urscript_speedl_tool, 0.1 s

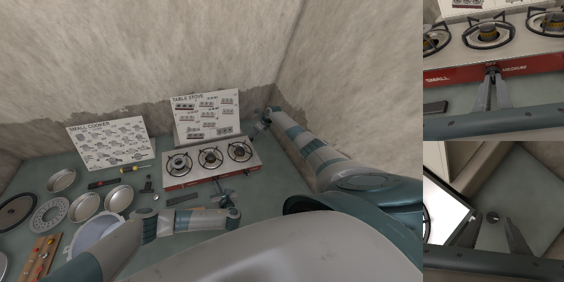R 305 782 677, -18 97 19, 72 0 69, 50. L 31 799 319, -20 55 81, 97 0 24, 11. Base. Camera 852, 0 79 62, 100 0 0

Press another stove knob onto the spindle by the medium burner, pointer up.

speedl(in_tool([-0.035, -0.004, 0.123, 0.00, 0.00, 0.00]), a=5) # right
rq_move(156) # right
speedl(in_tool([0.000, 0.000, 0.000, 0.00, 0.00, 0.00]), a=5) # left
rq_move(208) # left
set_base([-0.004, 0.002, 0.00])
